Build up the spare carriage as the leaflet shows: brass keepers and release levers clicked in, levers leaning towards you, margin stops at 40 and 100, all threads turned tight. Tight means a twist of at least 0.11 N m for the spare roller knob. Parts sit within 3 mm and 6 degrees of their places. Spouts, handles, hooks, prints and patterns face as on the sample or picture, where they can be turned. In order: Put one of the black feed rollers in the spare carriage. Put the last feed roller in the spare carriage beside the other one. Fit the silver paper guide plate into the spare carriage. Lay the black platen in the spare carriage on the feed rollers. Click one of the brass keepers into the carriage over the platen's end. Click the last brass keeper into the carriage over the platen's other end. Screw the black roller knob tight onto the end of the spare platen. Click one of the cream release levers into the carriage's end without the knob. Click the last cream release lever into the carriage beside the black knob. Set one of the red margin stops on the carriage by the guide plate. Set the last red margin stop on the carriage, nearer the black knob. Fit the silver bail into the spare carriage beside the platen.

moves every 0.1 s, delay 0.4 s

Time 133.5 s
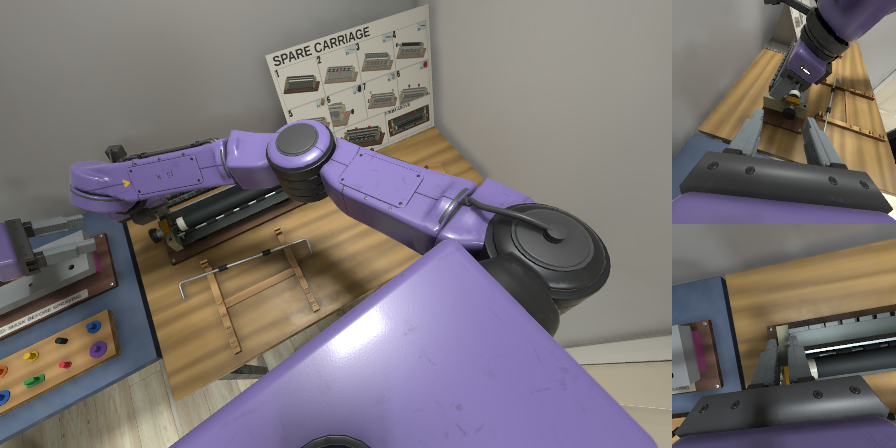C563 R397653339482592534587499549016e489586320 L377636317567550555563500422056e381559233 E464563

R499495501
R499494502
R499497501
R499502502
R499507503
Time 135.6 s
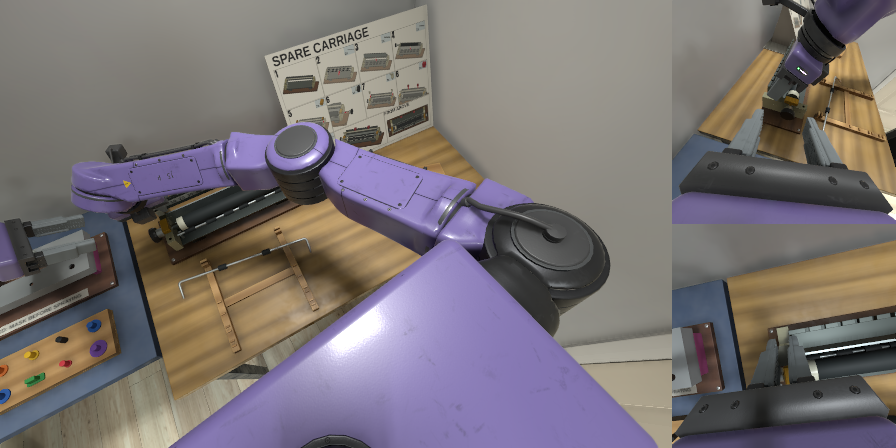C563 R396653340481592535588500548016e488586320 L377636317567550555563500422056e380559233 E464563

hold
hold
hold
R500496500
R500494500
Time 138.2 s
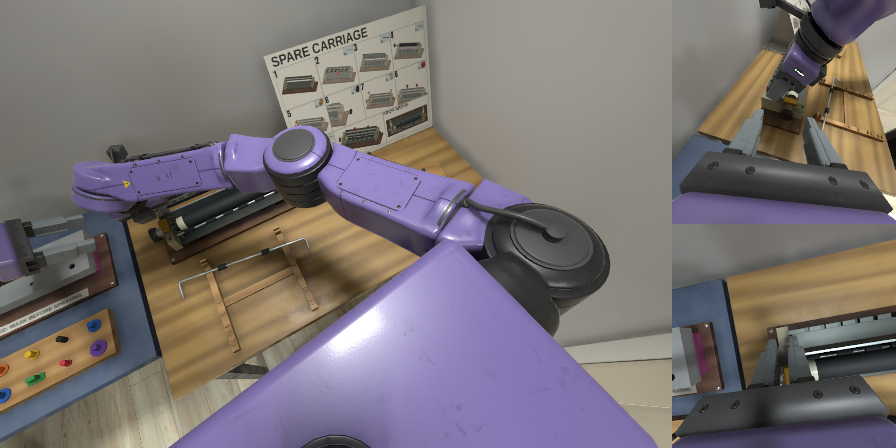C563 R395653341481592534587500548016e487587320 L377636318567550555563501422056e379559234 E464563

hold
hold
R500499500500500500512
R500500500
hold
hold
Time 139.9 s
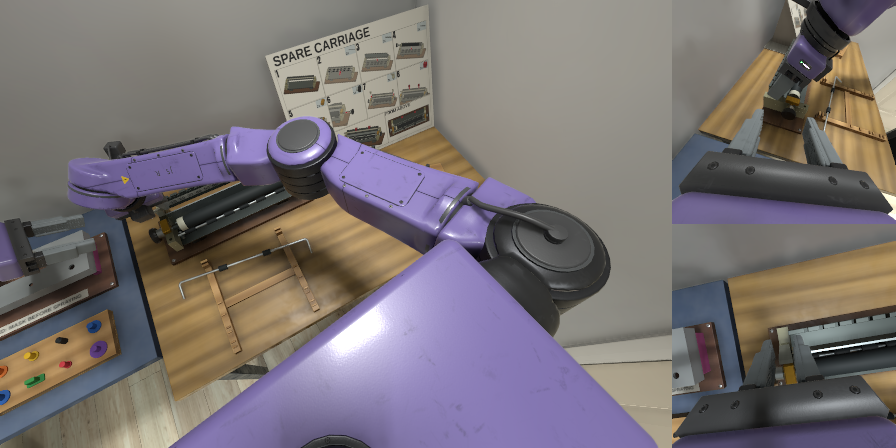C563 R397650340481592534588500548028e489585321 L377636317567550555563500422056e381559233 E464563

R570489511500504499500
R569492511500507499500e558491532
R569493511500509499500e557492526
R569494513499510499500e558495521
R570495514499510499500
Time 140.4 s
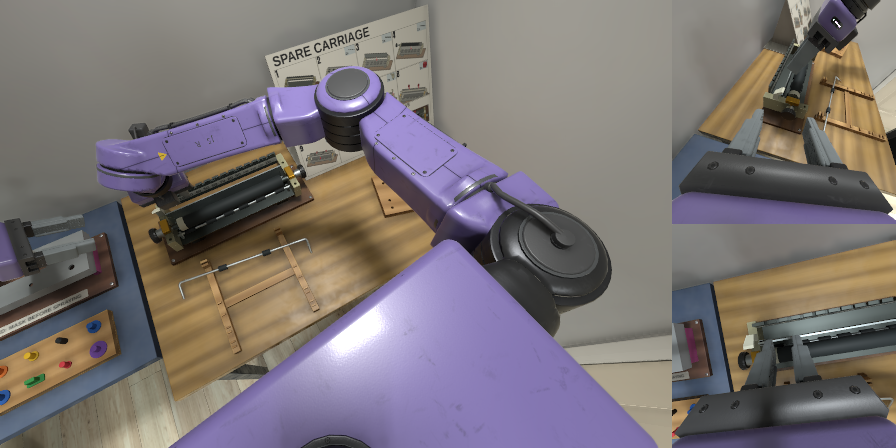C563 R415641343481592534588501548025e504578337 L377636317567550555563500422056e380559233 E464563

R570497516499510499500
R569498516500510499500
R569500517500510499500
R568502518500510499500
R568504519500510499500
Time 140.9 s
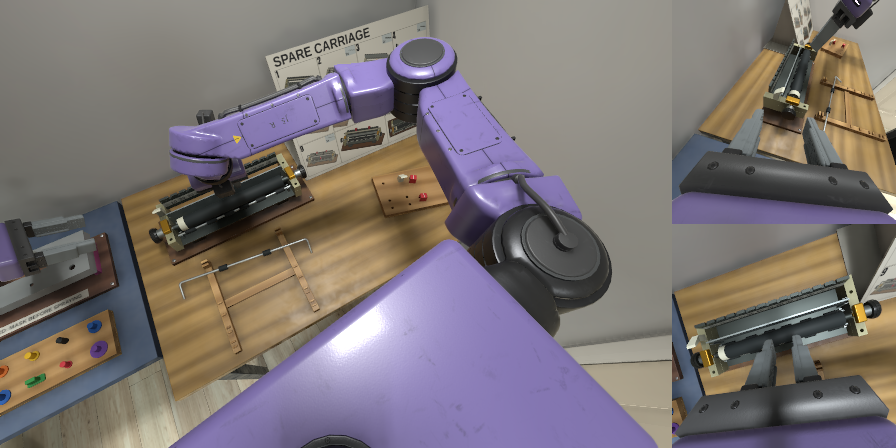C563 R444639348485592536593501537025e530575348 L377637317567550555563500422056e381559233 E464563

R568506520500511499500
R568508520500511499500
R568509520500510500500
R568512519500510500500
R567513518500510500500
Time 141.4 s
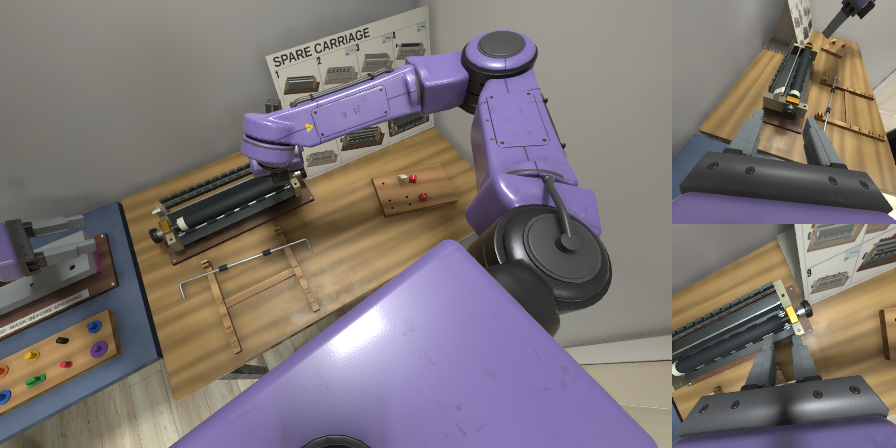C563 R472639355491592538597500524025e556574350 L377637317567550555563500422056e381559233 E464563

R567515518500510499500
R566515517500510499500
R566517516500509499500
R565517516500508500500
R565518516
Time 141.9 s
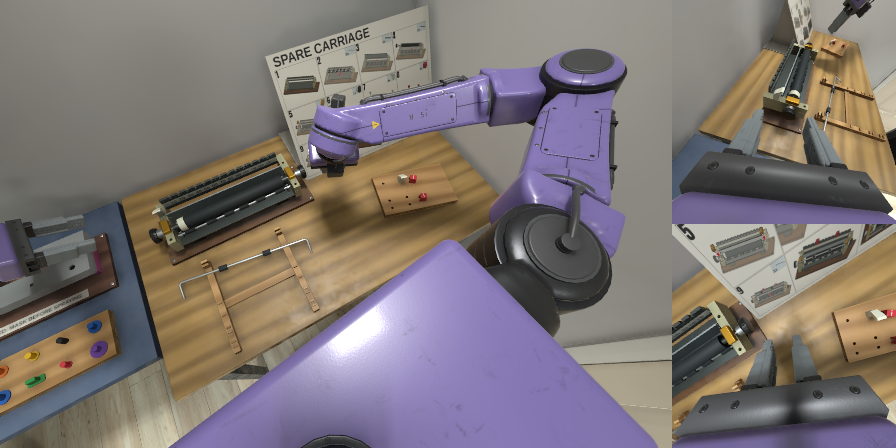C563 R500644364496592539600501509025e581574341 L377637317567550555563500422056e381559233 E464563

R565519515500503500500
R562519514
R555519512e522497467
R538518508
R521517505
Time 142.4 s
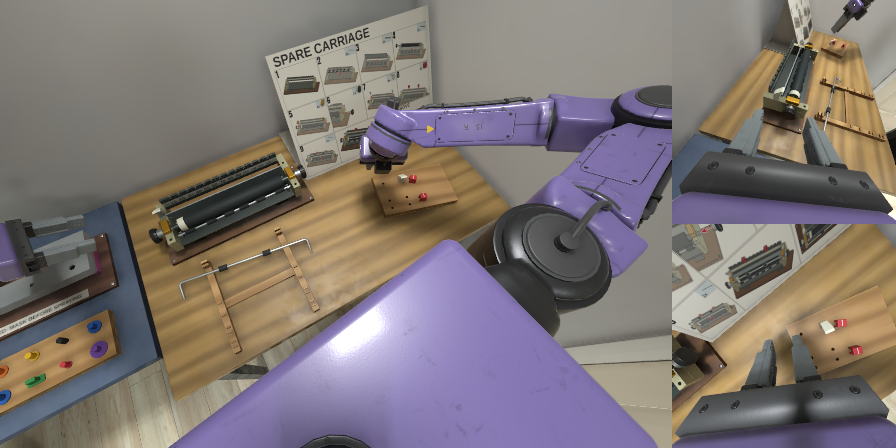C563 R527651371500592539600501498025e601575325 L377637317567550555563500422056e381559233 E464563

R507512502
hold
hold
hold
hold
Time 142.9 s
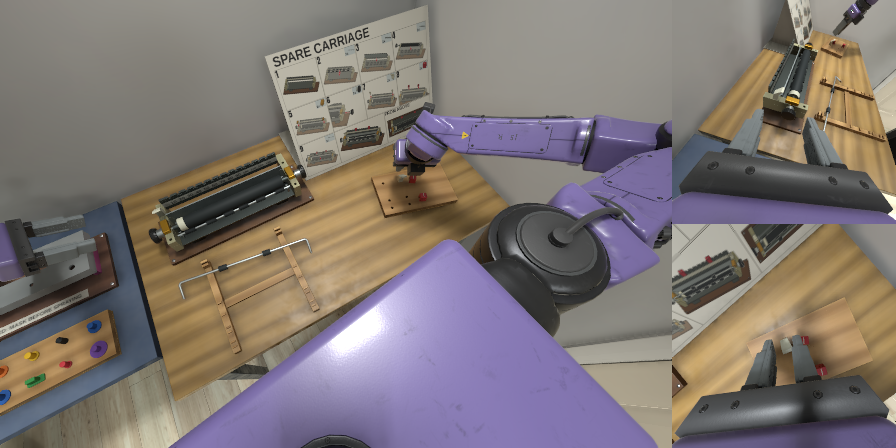C563 R545658375501592539600500498025e610575313 L377637317567550555563500422056e381559233 E464563

hold
hold
R503497498498498500500
R507494497497495500500
R512491500493490499500
R512492506491487499500
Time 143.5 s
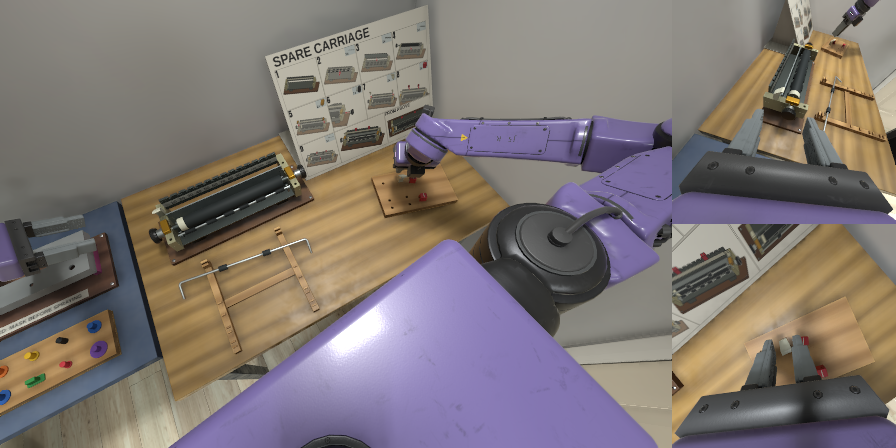C563 R545659374501592539600500498025e610575313 L377637317567550555563500422056e381559233 E464563

R503498508489485499500
R492505508490485499500
R486509504492488499500
R487508502495492499500
R492505499
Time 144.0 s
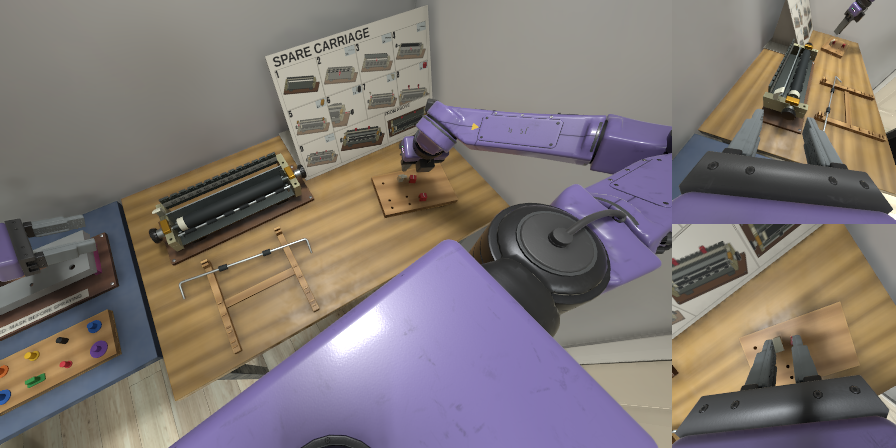C563 R548657375498595532600500509025e611574310 L377637317567550555563500422056e381559233 E464563

hold
hold
hold
R500500500499500500500
hold
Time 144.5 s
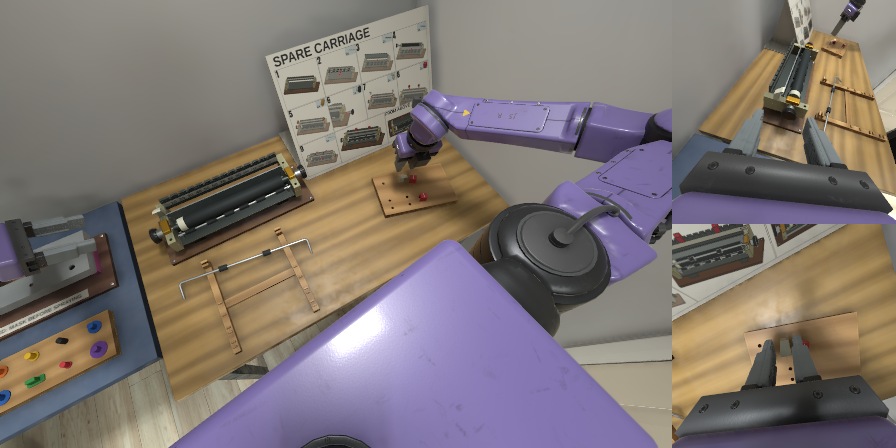C563 R544659376495597522598500522025e608575316 L377637317567550555563500422056e381559233 E464563

hold
hold
R500502500503500501500
R500504501505500501500
R500507501510500502500
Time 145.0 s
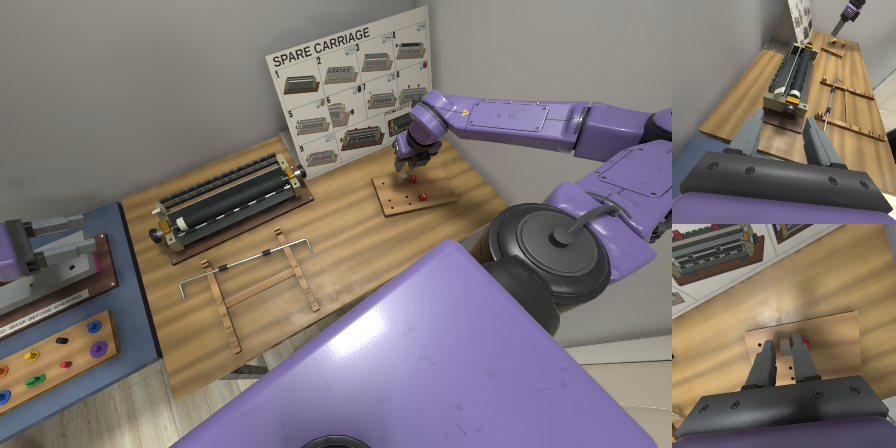C563 R544660376495598521598500522025e608575316 L377637317567550555563500422056e381559233 E464563

R499510501513499503500
R499515500512499503500
R499520500509499503500
R500520500
R500517500
R500510500501500500500
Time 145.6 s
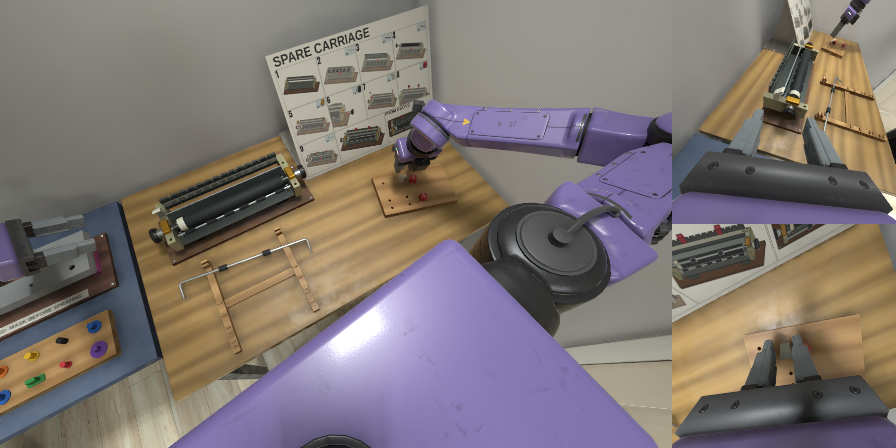C563 R544662377493595530597500522025e609575314 L377637317567550555563500422056e381559233 E464563

R500505500
hold
hold
hold
R500500500500500500475
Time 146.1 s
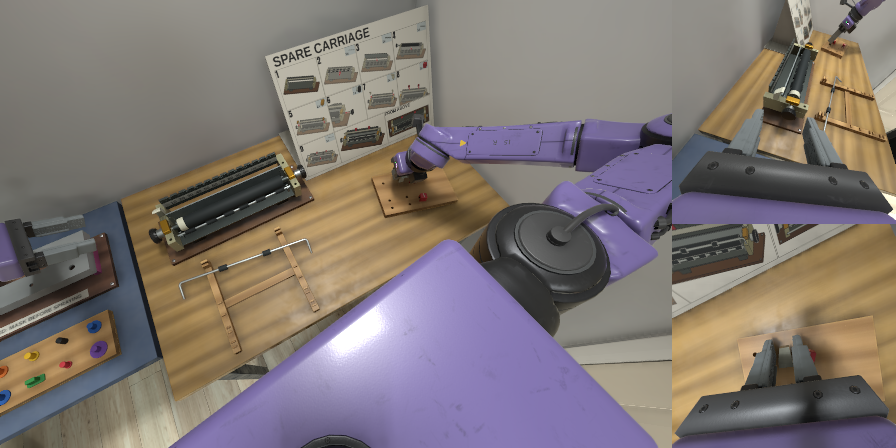C563 R544669377491592538597500523025e609575315 L377637317567550555563500422056e381559233 E464563

hold
hold
hold
R500496500
R500489500
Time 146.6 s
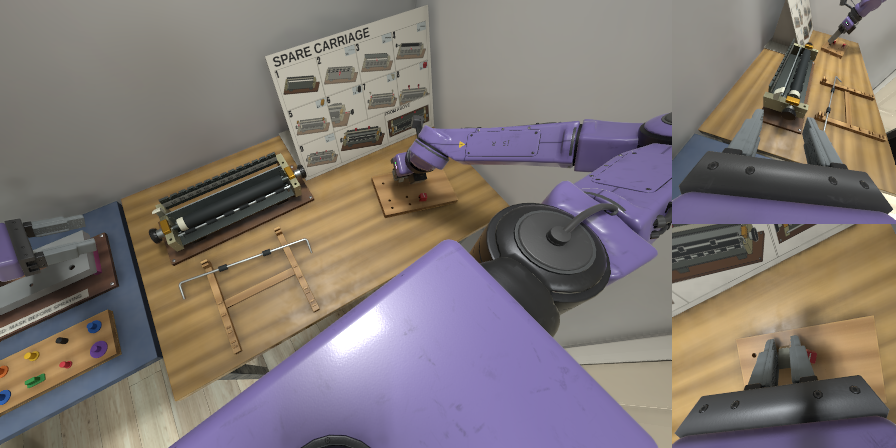C563 R544669377491592538597500523016e608576315 L377637317567550555563500422056e381559233 E464563

R500483500
R500481499
R500485499
hold
hold
hold
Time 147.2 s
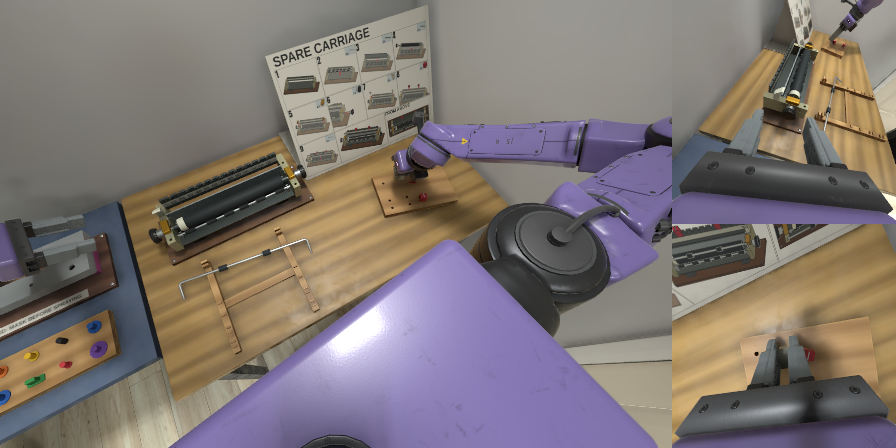C563 R544666377491592538597500523016e609575314 L377637317567550555563500422056e381559233 E464563

hold
R495492502
R487483504500498500500
R473471507500495500500
R461463510500492500500
R451459511500491500500
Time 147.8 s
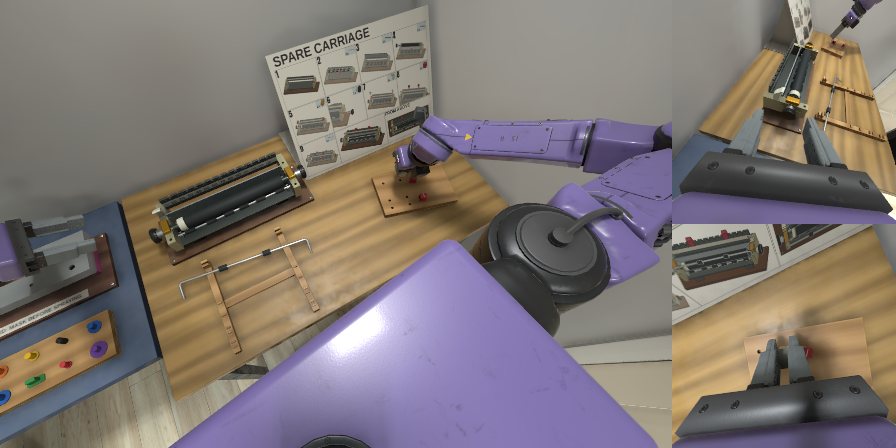C563 R544663377491592538597500523016e610575312 L377637317567550555563500422056e381559233 E464563

R445459510500490500500
R440464507500489500500
R437471504500489500500
R434481499500489500500
R432490496500489500500
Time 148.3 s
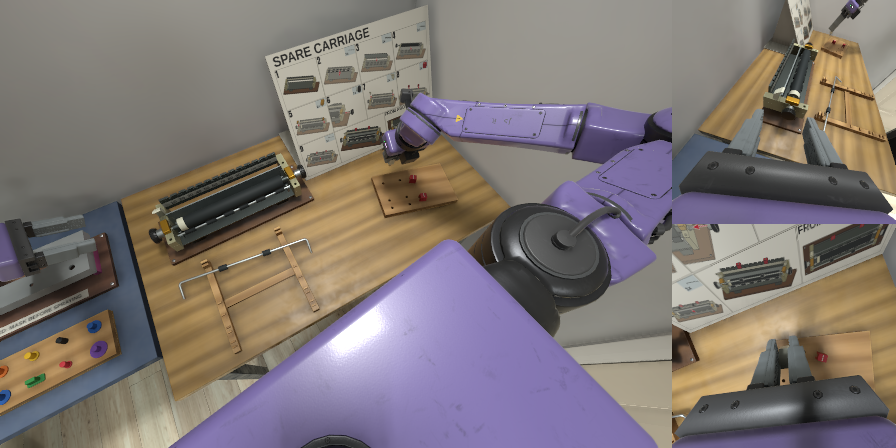C563 R532652380488592537595500530016e607575318 L377637317567550555563500422056e381559233 E464563

R431499493500492500500e451501538 Le500500500
R431505493500495500500
R431508494
R431510496
R434510497
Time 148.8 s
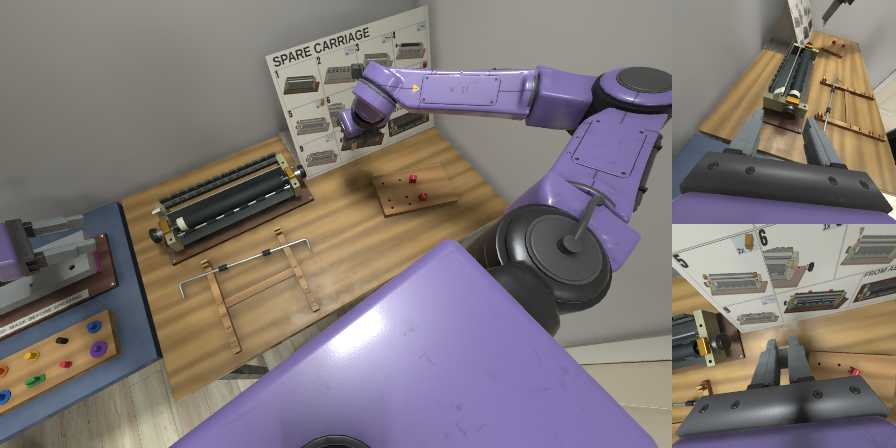C563 R506641381483592535590500544016e593574334 L377637317567550555563500422056e381559233 E464563

R439509498
R453509499
R468509500
R484510501
R493510501
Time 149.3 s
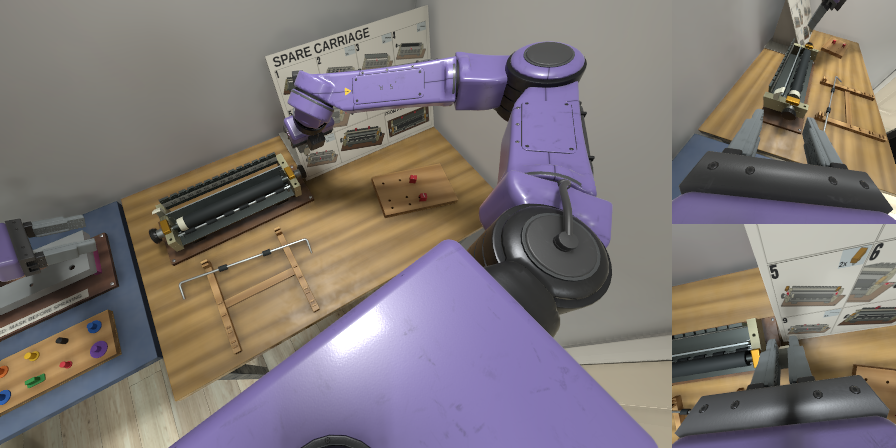C563 R478644379482592534588499548016e568575347 L377637317567550555563500422056e381559233 E464563

R499508501
R500505500500499500500
hold
hold
hold
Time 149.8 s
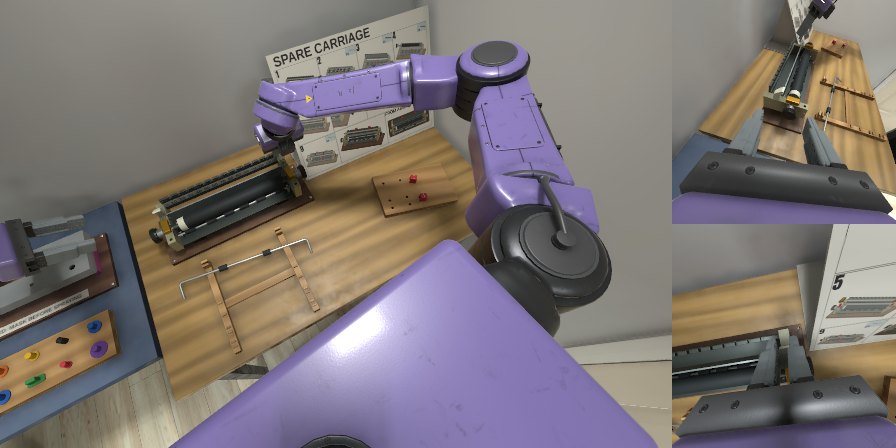C563 R464648379482592534588500548016e555577350 L377637317567550555563500422056e381559233 E464563

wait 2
R500501501
R500503501
R500505501
R500505500
R501504499
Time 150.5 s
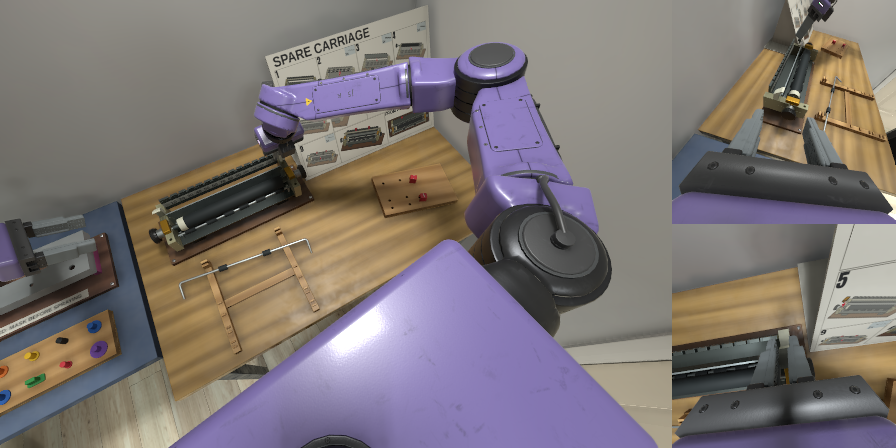C563 R464649379481592534587500549016e555578350 L377637317567550555563500422056e381559233 E464563

R501503498
R501502499
R500502500
hold
hold
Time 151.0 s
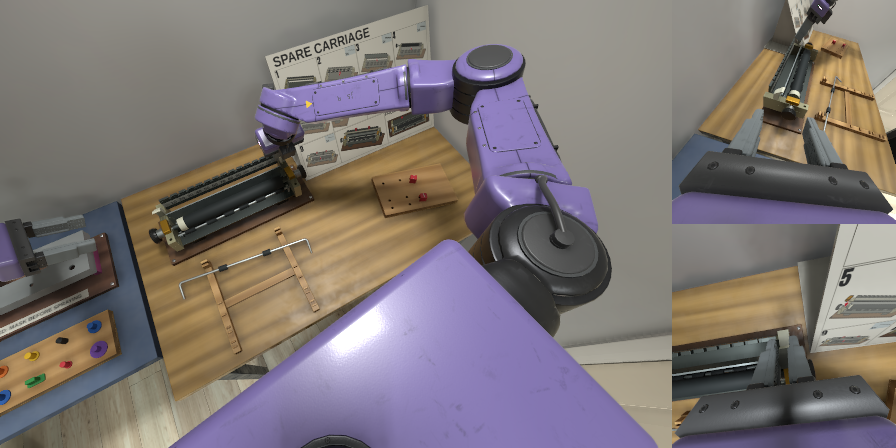C563 R464651379482592534587500549016e555578350 L377637317567550555563500422056e381559233 E464563

hold
R499504501
R499509502
R498514503501500500500
R498517504
R498521505
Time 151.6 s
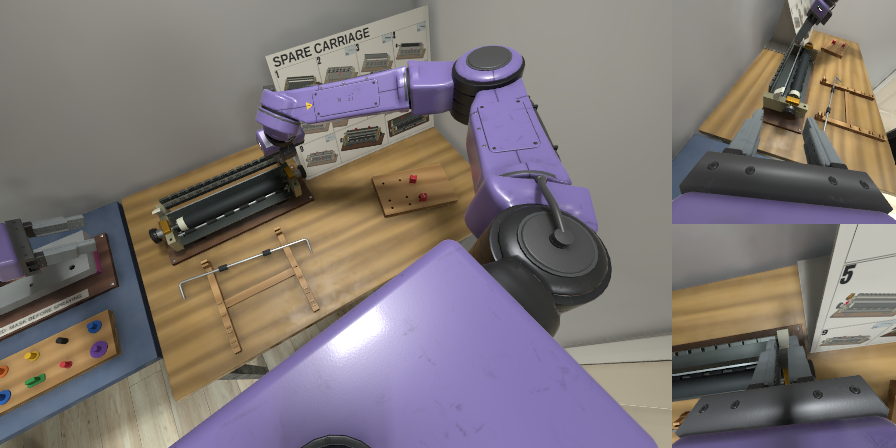C563 R464651379482592534587500549016e555579350 L377637317567550555563500422056e381559233 E464563

R497524505
R498525506499500499500
R497525505
hold
hold
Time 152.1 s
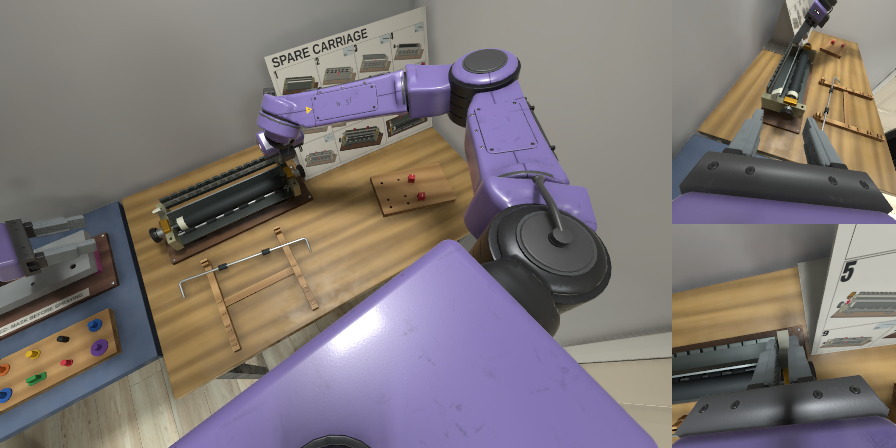C563 R463653381480591536587500549016e553580352 L377636318567550555563501422056e379560235 E464563

L496504505
hold
R497525505496500497500
L496504507
hold
hold
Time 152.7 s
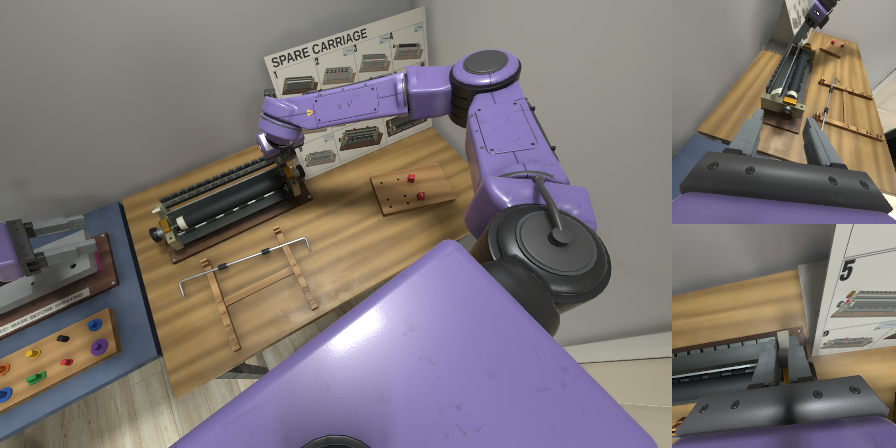C563 R462653382479590538587500549016e553580352 L377636318567550555563501422056e379560236 E464563

R499512502e497504500
R501502500495500496500e501499500
R501499499 L497504505
hold
hold
R501500499 L501499499
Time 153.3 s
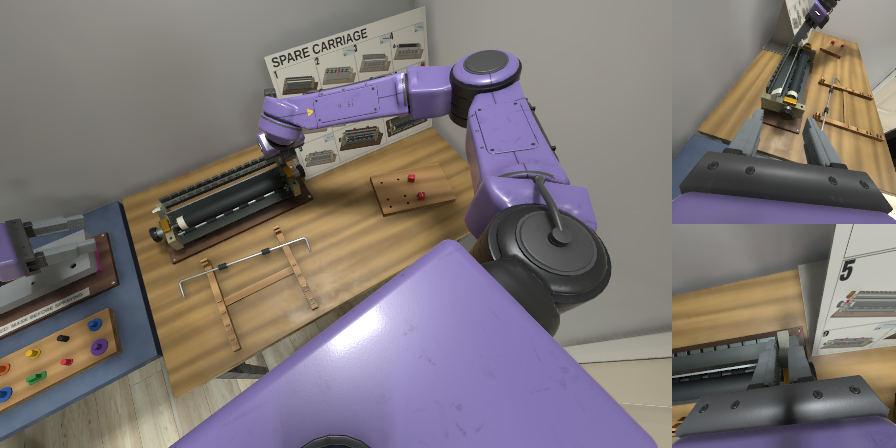C563 R463652381479590538587500549016e553580352 L376636318567550555563501422056e379560236 E464563

R501500499
hold
hold
hold
R500501499 L500500499
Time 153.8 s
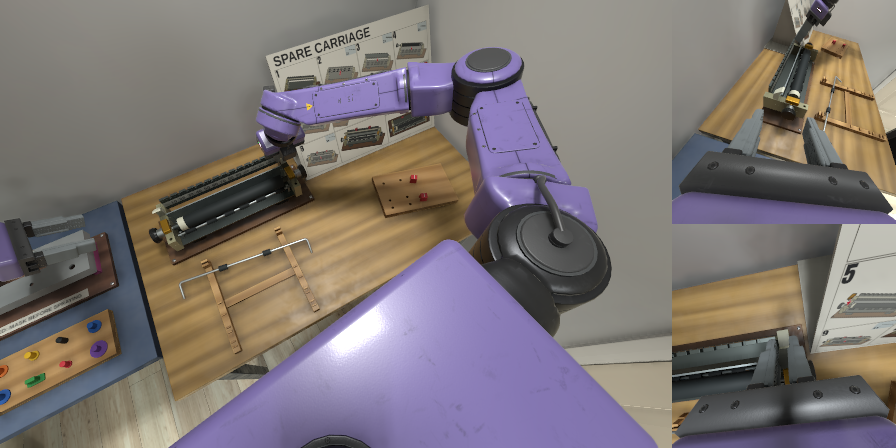C563 R464652379482592534587499549016e555579350 L377636317567550555563500422056e381559233 E464563

R500501499500500500510
R500501499500500500508
hold
L500500500
hold
R501501499
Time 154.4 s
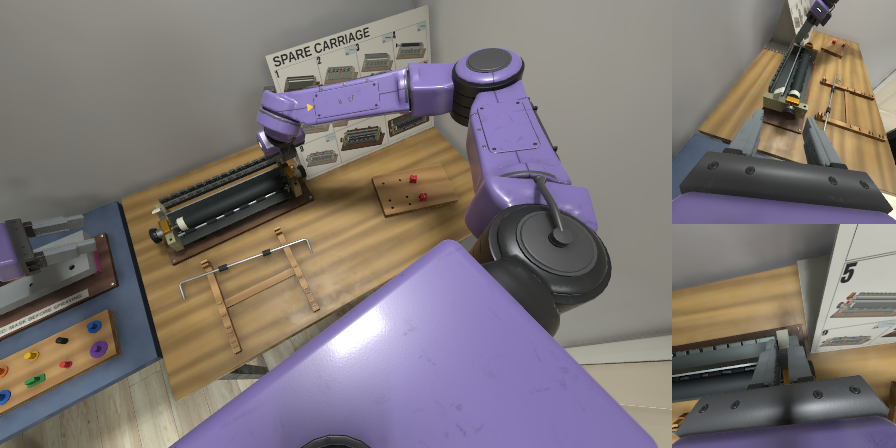C563 R464652379481592534587500549018e555579350 L377637317567550555563500422056e381559233 E464563

R501502497
hold
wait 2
R500500500500500500476
hold
hold
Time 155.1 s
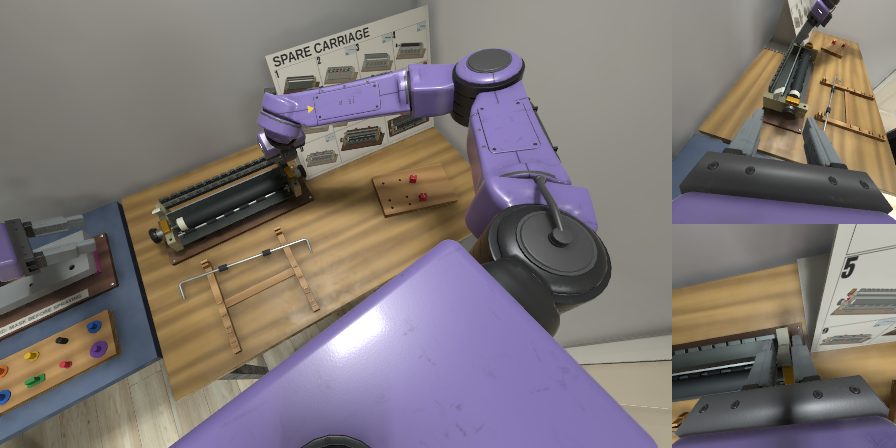C563 R465653378481592534587500549024e555580350 L377637317567550555563500422056e381559233 E464563

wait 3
R499506501
R499511502
R498516504
R498520505
R498521506
